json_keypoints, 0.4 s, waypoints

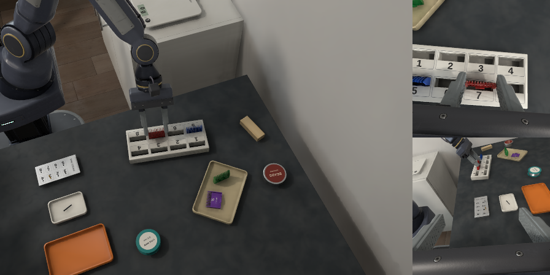R 452 -34 244, -10 88 -47, 99 5 -11, 110. L 393 467 62, 54 -7 -84, -13 -99 0, 44. Camera 998 363 1016, -48 20 -85, 33 94 4
{"right": {"points": [464.0, -139.6, 300.2, 387.9, -37.3, 251.5, 516.9, -30.9, 236.8]}, "left": {"points": [328.0, 476.2, 163.0, 388.3, 435.7, 62.3, 396.8, 499.1, 62.2]}}

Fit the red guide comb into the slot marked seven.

{"right": {"points": [463.9, -139.8, 300.2, 387.8, -37.5, 251.5, 516.8, -31.1, 236.9]}, "left": {"points": [328.2, 476.4, 152.7, 388.9, 439.1, 52.0, 396.6, 496.4, 52.0]}}
